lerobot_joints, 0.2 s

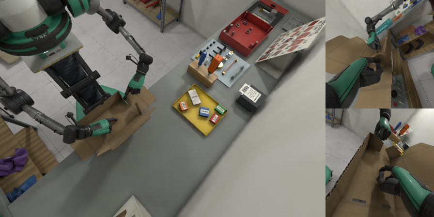R joints 23 12 -22 84 56 -76 -61, 468 -42 823, 1 11 -99, 19 98 11, 0, tips 33 78 94, 29 110 121, 5 41 64, -9 38 59, -22 38 54. L joints -3 34 -2 103 83 -68 -67, 400 197 843, 10 -28 -96, -35 89 -29, 0, tips 33 -78 94, 29 -110 121, 6 -40 64, -10 -38 58, -22 -37 54. Torso joints 323. Base. Camera 813 1 1673, -24 30 -92, 68 73 6
{"right_j1.pos": 22.9, "right_j2.pos": 12.4, "right_j3.pos": -22.1, "right_j4.pos": 84.2, "right_j5.pos": 56.0, "right_j6.pos": -76.1, "right_j7.pos": -60.6, "right_grip.pos": 0, "right_thumb_x.pos": 32.7, "right_thumb_y.pos": 78.1, "right_thumb_z.pos": 94.4, "right_index_x.pos": 28.8, "right_index_y.pos": 110.4, "right_index_z.pos": 120.8, "right_middle_x.pos": 5.0, "right_middle_y.pos": 40.6, "right_middle_z.pos": 64.2, "right_ring_x.pos": -9.4, "right_ring_y.pos": 37.6, "right_ring_z.pos": 59.2, "right_little_x.pos": -21.9, "right_little_y.pos": 37.7, "right_little_z.pos": 54.4, "left_j1.pos": -3.0, "left_j2.pos": 34.2, "left_j3.pos": -2.0, "left_j4.pos": 103.1, "left_j5.pos": 82.7, "left_j6.pos": -68.4, "left_j7.pos": -67.5, "left_grip.pos": 0, "left_thumb_x.pos": 33.0, "left_thumb_y.pos": -78.0, "left_thumb_z.pos": 94.1, "left_index_x.pos": 28.9, "left_index_y.pos": -110.4, "left_index_z.pos": 121.4, "left_middle_x.pos": 5.7, "left_middle_y.pos": -40.1, "left_middle_z.pos": 64.3, "left_ring_x.pos": -10.1, "left_ring_y.pos": -37.8, "left_ring_z.pos": 58.4, "left_little_x.pos": -22.2, "left_little_y.pos": -37.1, "left_little_z.pos": 54.4, "t1.pos": 323.5, "forward.pos": 0.0, "left.pos": 0.0, "turn_left.pos": 0.0}

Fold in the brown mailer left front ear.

{"right_j1.pos": 23.0, "right_j2.pos": 12.4, "right_j3.pos": -22.4, "right_j4.pos": 84.0, "right_j5.pos": 55.5, "right_j6.pos": -76.1, "right_j7.pos": -60.5, "right_grip.pos": 0, "right_thumb_x.pos": 32.8, "right_thumb_y.pos": 78.1, "right_thumb_z.pos": 94.5, "right_index_x.pos": 28.5, "right_index_y.pos": 107.8, "right_index_z.pos": 121.8, "right_middle_x.pos": 5.0, "right_middle_y.pos": 40.6, "right_middle_z.pos": 64.2, "right_ring_x.pos": -9.4, "right_ring_y.pos": 37.6, "right_ring_z.pos": 59.2, "right_little_x.pos": -21.8, "right_little_y.pos": 37.7, "right_little_z.pos": 54.3, "left_j1.pos": -12.8, "left_j2.pos": 35.0, "left_j3.pos": 7.7, "left_j4.pos": 107.2, "left_j5.pos": 84.4, "left_j6.pos": -65.5, "left_j7.pos": -66.3, "left_grip.pos": 0, "left_thumb_x.pos": 33.0, "left_thumb_y.pos": -77.9, "left_thumb_z.pos": 94.0, "left_index_x.pos": 29.1, "left_index_y.pos": -110.0, "left_index_z.pos": 121.7, "left_middle_x.pos": 5.7, "left_middle_y.pos": -40.1, "left_middle_z.pos": 64.3, "left_ring_x.pos": -10.2, "left_ring_y.pos": -37.4, "left_ring_z.pos": 59.2, "left_little_x.pos": -21.9, "left_little_y.pos": -37.0, "left_little_z.pos": 54.4, "t1.pos": 323.8, "forward.pos": 0.0, "left.pos": 0.0, "turn_left.pos": 0.0}
